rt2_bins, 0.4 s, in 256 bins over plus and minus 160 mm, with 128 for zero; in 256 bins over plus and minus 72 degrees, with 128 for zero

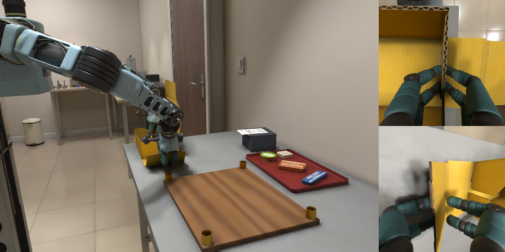R 486 -153 30, 2 48 -88, 5 88 48, 12, tips 19 -12 109, 19 15 109, -19 15 109, -19 -14 109. L 507 182 21, -19 2 -98, 5 100 1, 0, tips 19 8 130, 19 -5 130, -19 -5 130, -19 8 130. Base. Camera 236 -1130 401, 32 92 -24, 94 -34 -4

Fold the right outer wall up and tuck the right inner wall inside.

0 129 131 125 128 127 127 251 128 128 128 128 123 128 128 123 128 128 133 128 128 128 128 128 128 128 255 128 128 128 128 128 128 128 128 128 128 128 128 128 128 128
